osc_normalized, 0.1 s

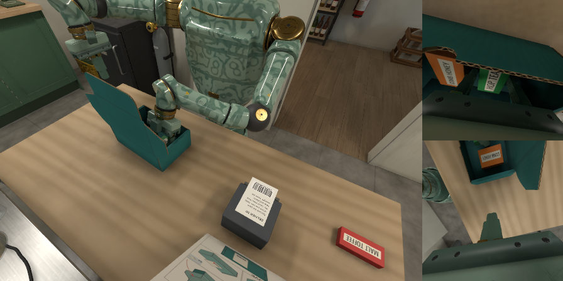R 492 -247 202, 1 12 -99, 100 -9 -1, 0. L 534 5 22, 34 -4 -94, 9 100 -1, 66. Base. Camera 829 379 550, -58 -33 -74, -52 86 2

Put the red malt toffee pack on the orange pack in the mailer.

[0.000, 0.000, 0.000, 0.000, 0.000, 0.000, 0.99, 0.000, 0.000, 0.087, 0.000, 0.000, 0.000, -0.19, 0.000, 0.000, 0.000]
